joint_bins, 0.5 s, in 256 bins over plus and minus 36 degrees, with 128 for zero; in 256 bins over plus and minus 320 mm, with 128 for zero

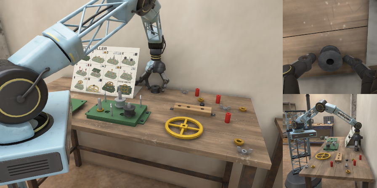R joints -29 59 29 73 -31 55 -71, 644 584 30, 1 0 -100, -70 71 0, 69, tips 0 -47 176, 30 125 157, 0 45 178, -30 124 157. Torso joints 497. Base. Camera 244 -537 510, 24 88 -40, 96 -27 -1

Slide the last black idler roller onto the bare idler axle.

128 128 128 128 128 128 128 97 128 130 128 128 128 128 128 126 128 128 128 128 128 128 128 128
